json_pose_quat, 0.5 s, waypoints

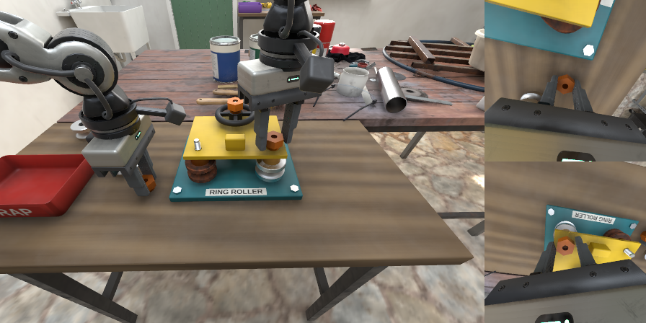R 392 -54 901, 0 0 -100, -40 92 0, 39. L 368 181 818, 0 0 -100, -100 0 0, 29. Base. Head 0 43. Camera 123 0 1100, 73 0 -68, 0 -100 0
{"right": {"position": [0.392, -0.054, 0.901], "rotation": [0.000, 0.204, -0.979, 0.001], "gripper": 0.039}, "left": {"position": [0.368, 0.181, 0.818], "rotation": [0.000, 0.706, -0.709, 0.001], "gripper": 0.029}, "base": [0.000, 0.000, 0.000], "head": [-0.001, 0.752]}

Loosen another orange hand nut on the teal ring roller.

{"right": {"position": [0.393, -0.054, 0.900], "rotation": [0.000, -0.321, -0.947, 0.000]}, "left": {"gripper": 0.000}}
